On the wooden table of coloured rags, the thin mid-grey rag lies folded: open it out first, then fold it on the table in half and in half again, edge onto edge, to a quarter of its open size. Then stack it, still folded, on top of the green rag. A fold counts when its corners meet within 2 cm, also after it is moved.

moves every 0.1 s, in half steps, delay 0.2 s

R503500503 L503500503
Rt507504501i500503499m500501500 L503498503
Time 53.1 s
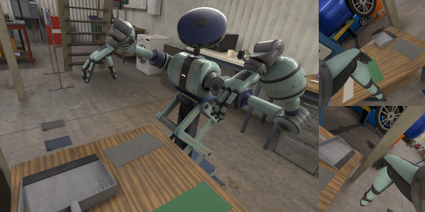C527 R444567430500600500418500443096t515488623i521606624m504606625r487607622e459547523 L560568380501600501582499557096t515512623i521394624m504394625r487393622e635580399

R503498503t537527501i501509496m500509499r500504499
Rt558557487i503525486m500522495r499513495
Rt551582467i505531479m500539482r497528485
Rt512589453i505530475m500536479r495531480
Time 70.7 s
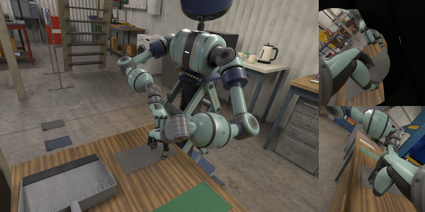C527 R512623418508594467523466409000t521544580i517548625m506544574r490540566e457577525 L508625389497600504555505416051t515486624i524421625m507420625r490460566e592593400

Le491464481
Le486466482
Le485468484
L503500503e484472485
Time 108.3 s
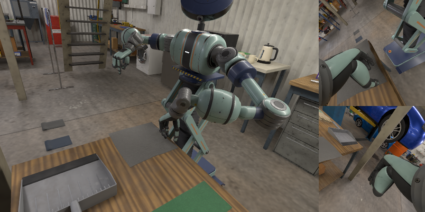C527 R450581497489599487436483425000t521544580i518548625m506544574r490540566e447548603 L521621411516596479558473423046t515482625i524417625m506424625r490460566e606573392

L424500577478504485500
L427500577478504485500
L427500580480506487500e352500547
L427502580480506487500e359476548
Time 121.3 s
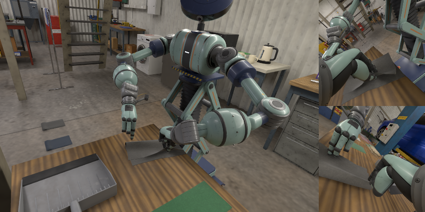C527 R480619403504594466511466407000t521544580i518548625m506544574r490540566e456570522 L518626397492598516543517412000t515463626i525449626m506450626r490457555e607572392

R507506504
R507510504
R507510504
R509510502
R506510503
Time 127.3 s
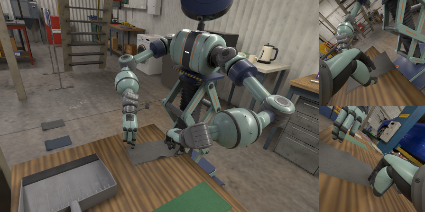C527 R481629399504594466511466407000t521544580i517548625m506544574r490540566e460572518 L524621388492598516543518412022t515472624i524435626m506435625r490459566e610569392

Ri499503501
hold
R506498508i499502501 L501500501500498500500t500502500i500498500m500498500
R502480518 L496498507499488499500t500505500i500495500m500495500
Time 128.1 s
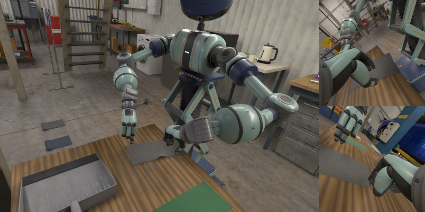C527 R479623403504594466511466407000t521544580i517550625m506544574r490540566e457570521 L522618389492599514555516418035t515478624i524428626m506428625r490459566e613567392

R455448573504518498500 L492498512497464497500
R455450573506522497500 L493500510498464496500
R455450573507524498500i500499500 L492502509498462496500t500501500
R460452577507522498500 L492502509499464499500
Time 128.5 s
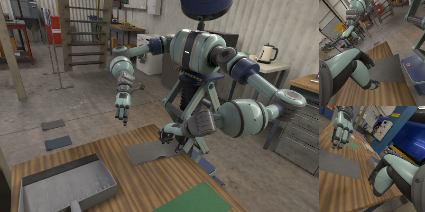C527 R469611418501594467501467406000t521544580i517548624m506544574r490540566e448564535 L520618391492599510576512436049t515485624i524421626m506421625r490459566e619563393

R464456584506522500500i500499500 L492504509499464499500
R476462589506524500500i500501500 L492504509498464496500
R483464593506524497500i500501500 L490504508498462496500
R486468593506524497500 L492504506498462496500
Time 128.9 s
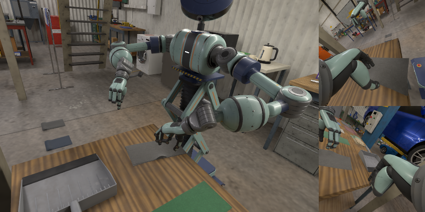C527 R460601435496596471483471406000t521544580i517547624m506544574r490540566e442559551 L517619393493600507591509460049t515486624i524421626m506421625r490459566e623560393

R489470593507524498500i500502501 L493506507498464496500
R490470594507522498500i500502501 L493508507498464496500
R489468595507522498500 L493510505498462496500
R488468597507524498500 L493510505498462496500
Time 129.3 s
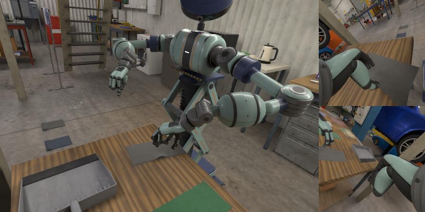C527 R456594456493597476466475409000t521544580i518546624m506544574r490540566e440555567 L515621394495600504599505486049t515486624i524421626m506421625r490459566e624559394

R490470594507524498500 L496510504498464496500e471524493
R490470591506524500500 L497510506497462497500
R489470590504522498500 L497512503497464497500
R489474577506518497500 L499518501498472496500
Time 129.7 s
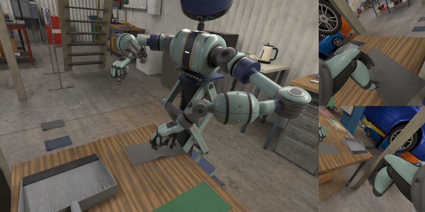C527 R453587477490598481450479416000t521544580i518548625m506544574r490540566e441550584 L514623395498600502599502514049t515486624i524421626m506421625r490459566e622560393

R492478566504516498500 L500520503500480497500
R495484550504514498500 L501514501499490499500
R497486536503510500500
R499492518
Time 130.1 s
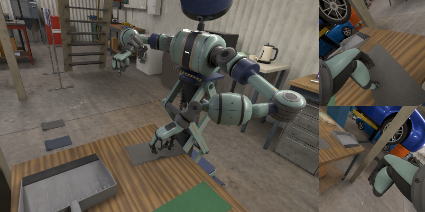C527 R450582494489598485438482424000t521544580i518548625m506544574r490540566e445547599 L513627395500600501594500533049t515486624i524421626m506421625r490459566e620564393

hold
R501498501
Re495498487
hold
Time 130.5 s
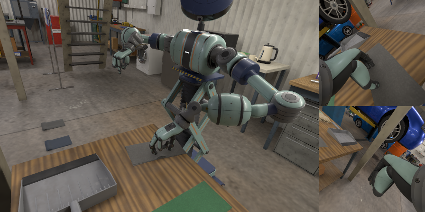C527 R450581497489598486436482425000t521544580i518548625m506544574r490540566e447545602 L513628395500600500594500533049t515486624i524421626m506421625r490459566e619565393

hold
hold
hold
L501500501
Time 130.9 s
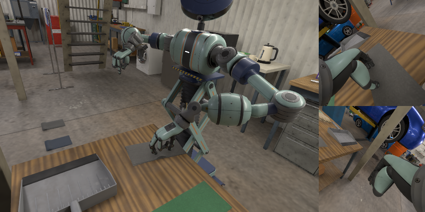C527 R450581497489598487436482425000t521544580i518548625m506544574r490540566e447545602 L513628395500600500594500533049t515486624i524421626m506421625r490459566e619565393

L501504501
L503508503
L504508501
L504508501
L504508501
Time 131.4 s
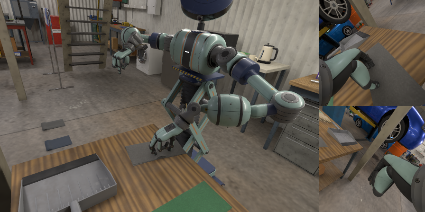C527 R449581497489598486436482425000t521544580i518548625m506544574r490540566e447545603 L513629395500600500594500533049t515486624i524421626m506421625r490459566e619565393

L503498503
hold
hold
hold
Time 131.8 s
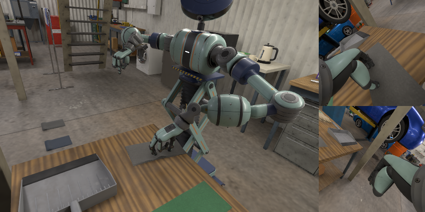C527 R450581497489598486436482425000t521544580i518548625m506544574r490540566e447545603 L513629395500600500594500533050t515486624i524421626m506421625r490459566e619565393

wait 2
L503500500
L503502500
L503506500
L504508501
L504508501501498501500
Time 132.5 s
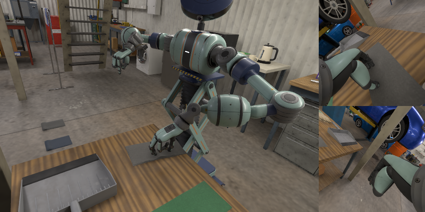C527 R449581497489598486436482425000t521544580i518548625m506544574r490540566e447545603 L513629395500600500594500533050t515486624i524421626m506421625r490459566e619565393

Li500499500m500499500
L503508500500500500500
hold
Lm500499501
hold
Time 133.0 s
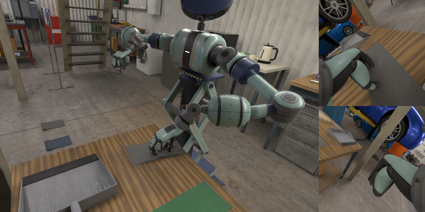C527 R450581497489598486436482425000t521544580i518548625m506544574r490540566e447545603 L513629395500600500594500534050t515486624i524421625m506421625r490459566e619565393

L499506504500510500500
L491506510500524500500t500499501
L484506515500534500500i500499500
L480504517500536500500
L480506517500536500500t501497500
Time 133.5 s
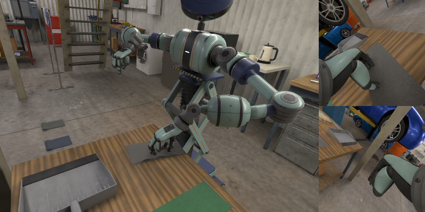C527 R450581497489598486436482425000t521544580i518548625m506544574r490540566e447545603 L512629396500600500597500526051t515487624i524421625m506421625r490459566e618566393

L481504515500536500500m500498501
L482504516501538501500
L481504518501538501500t501497500
L481504518500536500500t501497499
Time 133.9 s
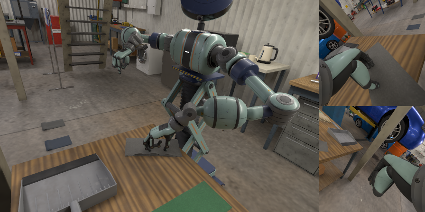C527 R450581497489598486436482425000t521544580i518548625m506544574r490540566e447545603 L507629399501600500600499499051t515487625i524420625m506421625r490459566e614567392

L480504517500536500500
L480504517500536500500i500501500m500498500
L481504515500538500500
L482504516500538500500t500501500
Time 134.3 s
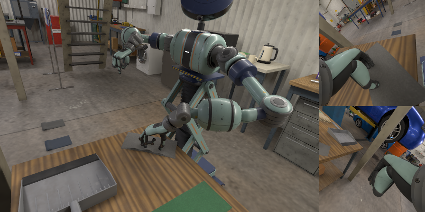C527 R450581497488598486436482425000t521544580i518548625m506544574r490540566e447545603 L502629402500600500596500472048t515484624i524420625m506421625r490459566e608570391

L481504518500536500500m500497501
L481504518499536499500
L481504515500536497500
L481504515501538499500t499500501i500499500
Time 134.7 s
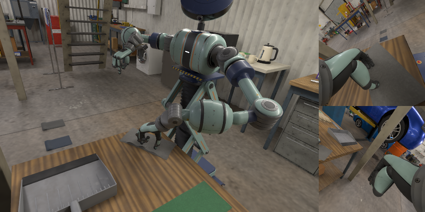C527 R450581497488598486436482425000t521544580i518548625m506544574r490540566e447545603 L498629405500600500585500447049t516485624i524421625m506421625r490459566e600573391

L481504518500538500500t499501501
L482504516499536499500
L482504516499536499500
L488504513500526500500
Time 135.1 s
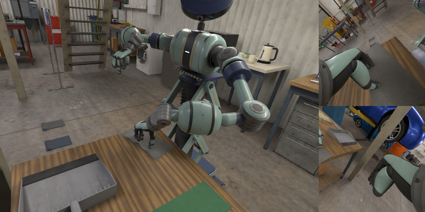C527 R450581497488598486436482425000t521544580i518548625m506544574r490540566e447545603 L493629407500600500567500426050t515486625i524421625m506421625r490459566e590576392

L495504506500512500500
L500504503t499499499
Lm501497501
hold
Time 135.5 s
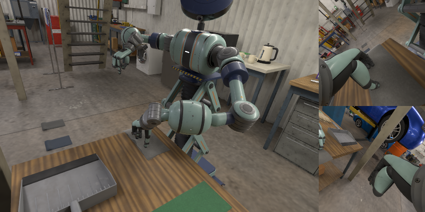C527 R449581497489598486436482425000t521544580i518548625m506544574r490540566e447545603 L490629409500600500553500415051t515486625i524421625m506421625r490459566e583577392

Lt500499500
hold
L502498504t500502500i500498500m500495501
L500478508t500504500i500497500m500494501
L495458517497500497500m500494500
L485454532490498493500m500500499
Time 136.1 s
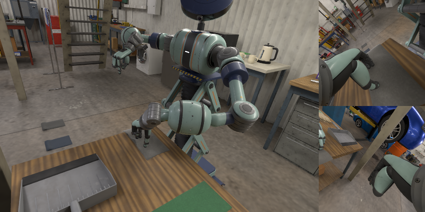C527 R450581497489598486436482425000t521544580i518548625m506544574r490540566e447545603 L490629410500600500553500415051t515485624i524420625m507419626r490459566e583577392

L478466548483498489500m499502499
L474480555475498486500t501500500
L476492556471498482500m500502500
L477498558469496480500m500501500
